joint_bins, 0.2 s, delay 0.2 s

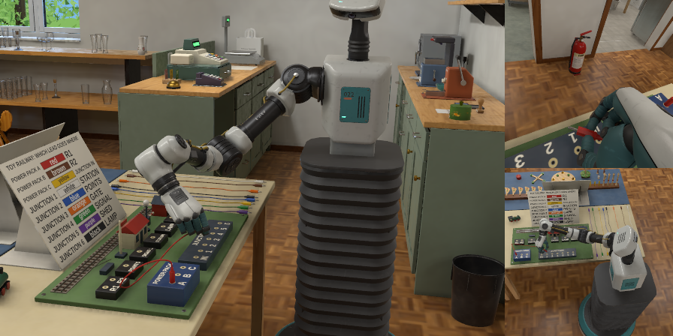R joints 38 37 74 74 -99 -36, 509 -368 845, -25 26 -93, 72 69 0, 0, tips 18 35 106, 19 56 108, 7 44 65, -10 42 58, -22 41 53. Torso joints 293. Base. Camera 1901 2 1416, -95 -16 -26, -18 98 2

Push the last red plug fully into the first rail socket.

142 121 134 101 127 122 1 128 127 128 128 128 128 128 128 128 128 128 128 128 128 128 128 128 128 128
